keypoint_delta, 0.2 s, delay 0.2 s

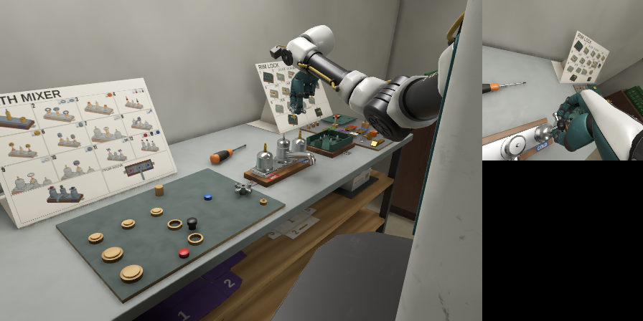R 176 249 994, -1 100 -1, -1 1 100, 26, tips 15 26 124, 23 66 126, 7 67 125, -10 42 56, -22 42 51. Base. Camera 434, 1 39 92, 100 -2 0

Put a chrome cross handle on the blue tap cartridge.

R518511510500501515500500486t501511497i500495499m499496498r500500500l500500500 B500500500
